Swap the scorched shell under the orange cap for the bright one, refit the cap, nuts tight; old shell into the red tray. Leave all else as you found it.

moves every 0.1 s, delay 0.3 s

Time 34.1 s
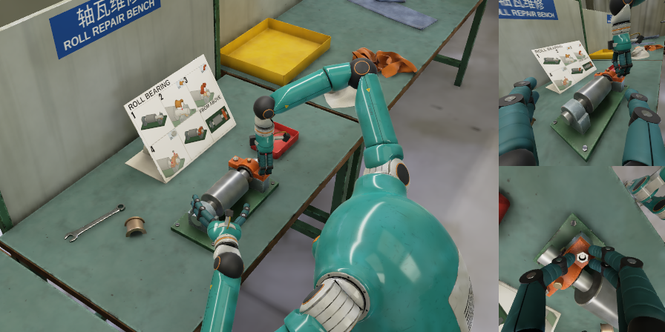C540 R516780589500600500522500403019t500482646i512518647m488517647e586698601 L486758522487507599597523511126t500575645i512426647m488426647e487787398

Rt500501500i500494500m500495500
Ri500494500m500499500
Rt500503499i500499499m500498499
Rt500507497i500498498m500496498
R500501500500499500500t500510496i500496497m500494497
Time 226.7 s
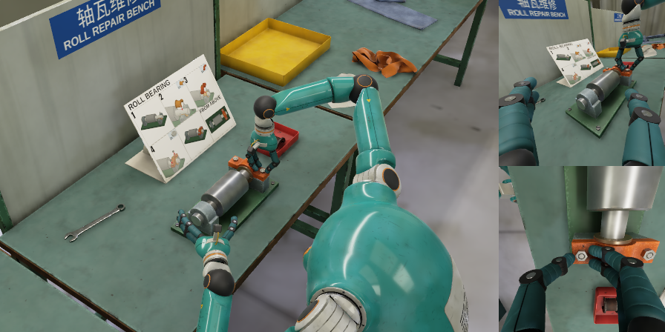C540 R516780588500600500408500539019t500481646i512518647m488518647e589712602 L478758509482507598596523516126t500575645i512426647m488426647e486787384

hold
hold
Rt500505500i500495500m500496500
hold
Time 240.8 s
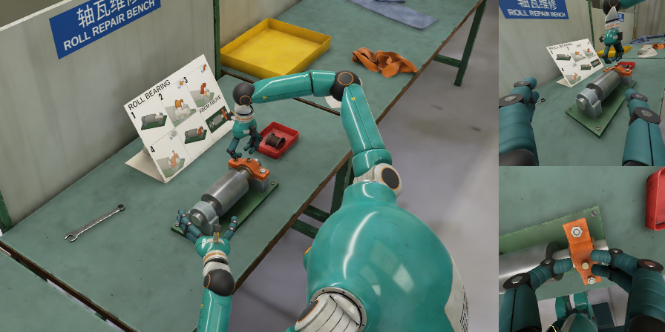C540 R497775601501600500564500577023t500479629i512519630m488520631e570706596 L478758509482507598596523516126t500575645i512426647m488426647e486787384

hold
hold
hold
R500505500501491500500
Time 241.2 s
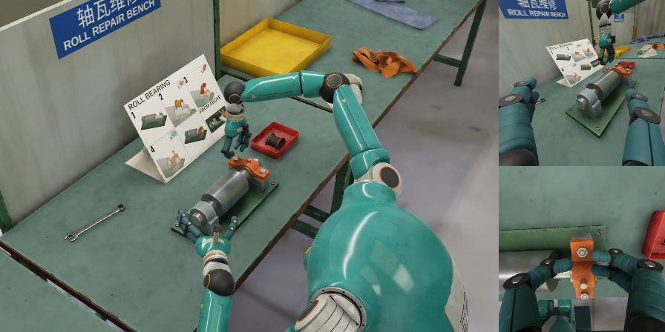C540 R494777603500600500555500583023t500479629i512519630m488520631e567707595 L478758509482507598596523516126t500575645i512426647m488426647e486787384

R500509500500481500500
R500512500500477500500
R500513501500479500500
R500513501500487500500
R500511500500495500500
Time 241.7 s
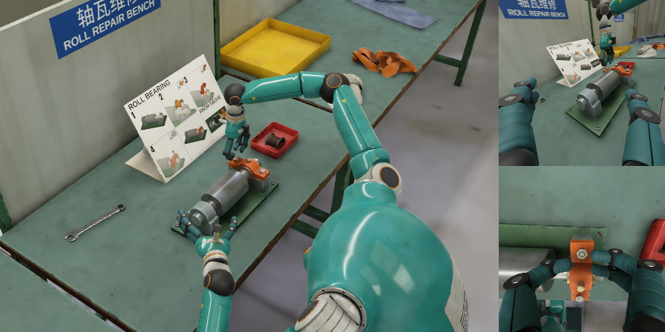C540 R494779603500600500539500592023t500479629i512519630m488520631e566708595 L478758509482507598596523516126t500575645i512426647m488426647e486787384

R500507500
hold
hold
hold
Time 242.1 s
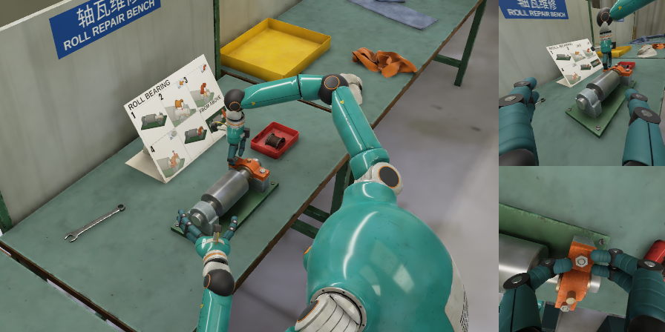C540 R494785604500600500523500597023t500479629i512519630m488520631e566709596 L478758509482507598596523516126t500575645i512426647m488426647e486787384

Rt500505500i500495500m500495499
hold
Ri500495500m500495500
Rt500503500i500495500m500495500
Rt500498500i500495500m500495500
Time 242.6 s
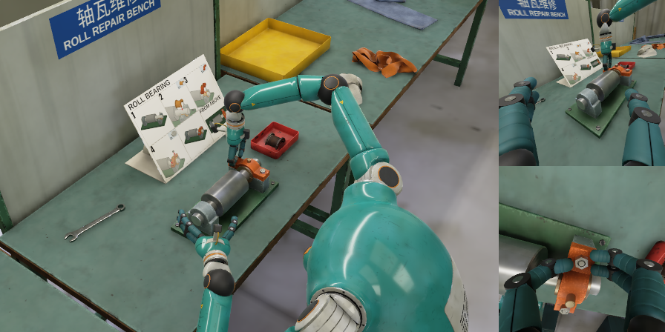C540 R494785604500600500524500597017t500482629i512516631m488517630e566709596 L478758509482507598596523516126t500575645i512426647m488426647e486787384

R500500500i500495500m500495500
Ri500495500m500495500
Ri500495500m500501500
Ri500495500m500501500
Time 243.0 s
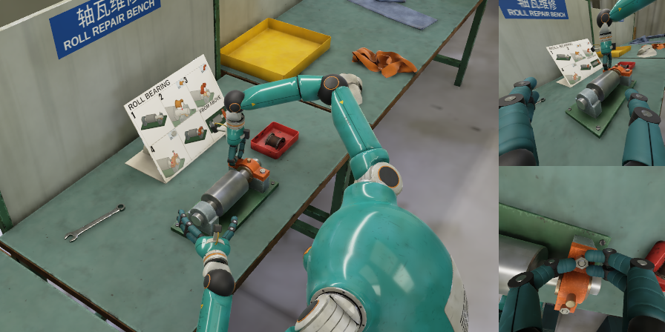C540 R494785604500600500524500597012t500482629i512511631m488512631e566709596 L478758509482507598596523516126t500575645i512426647m488426647e486787384

R500500499500501500500t500505498i500497498m500497498
R500500499500508500500t500513494i500492494m500490495
R500500499500516500500t500518489i500487490m500485491
R500500499500520500500t500518489i500485489m500484490
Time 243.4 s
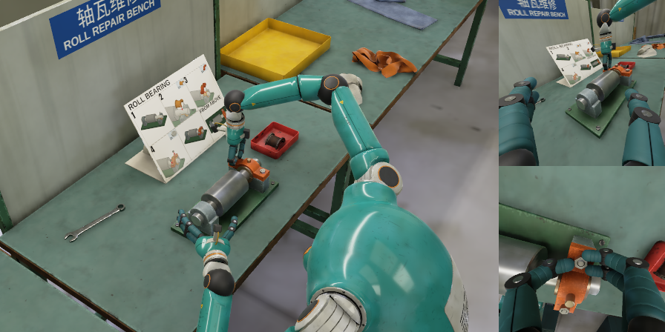C540 R494785604500600500524500597010t500482629i512508632m488511631e566709596 L478758509482507598596523516126t500575645i512426647m488426647e486787384

R500500499500520500500t500517490i500485490m500483491e500502501
R500500499500520500500t500518489i500484489m500482490
R500500499500521500500m500482489
R500500499500521500500
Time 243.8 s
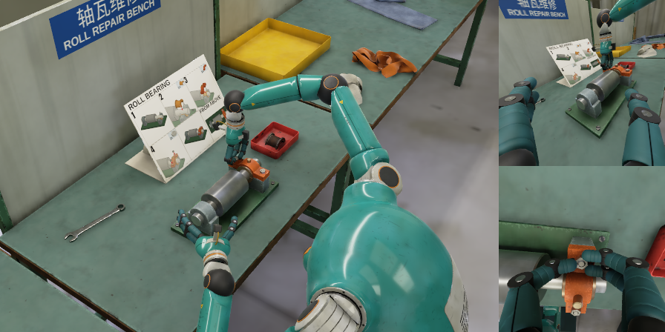C540 R494785604500600500549500587007t500485629i512508631m488511631e566709596 L478758509482507598596523516126t500575645i512426647m488426647e486787384

R500500499500521500500t500518488m500481488
R500500499500521501500
R500500499500521501500
R501500499500520500500
